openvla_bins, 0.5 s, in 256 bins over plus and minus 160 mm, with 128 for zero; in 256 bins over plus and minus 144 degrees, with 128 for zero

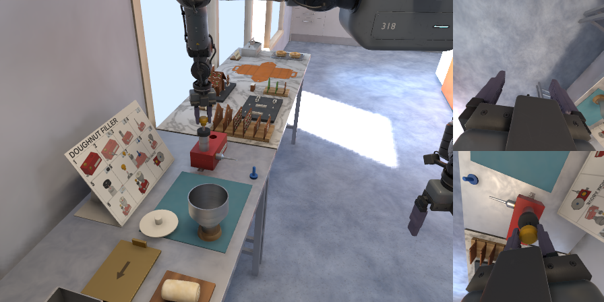R -91 -123 1326, -1 83 55, -98 11 -18, 36. L 473 175 758, 0 84 54, -100 -3 4, 94. Base. Camera 827, 0 -84 -54

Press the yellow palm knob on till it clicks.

131 136 131 128 128 128 67 128 128 128 128 128 128 255 128 128 128
